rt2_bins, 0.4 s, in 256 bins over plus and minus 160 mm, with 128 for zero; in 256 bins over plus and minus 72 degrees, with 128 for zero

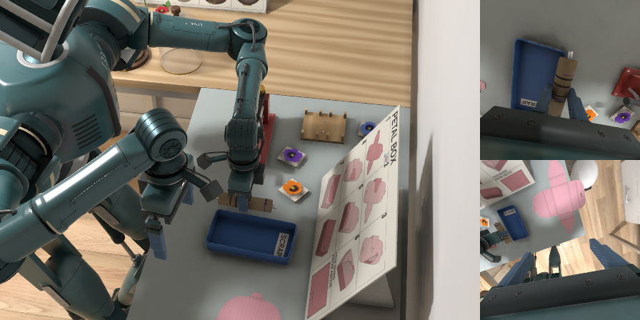R 408 -273 367, 0 0 -100, 0 -100 0, 110. L 422 45 72, 0 0 -100, -11 99 0, 29. Base. Camera 765 -936 1305, -23 65 -73, 95 31 -3

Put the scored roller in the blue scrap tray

0 128 128 128 128 128 128 0 152 93 123 129 127 124 204 128 128 128
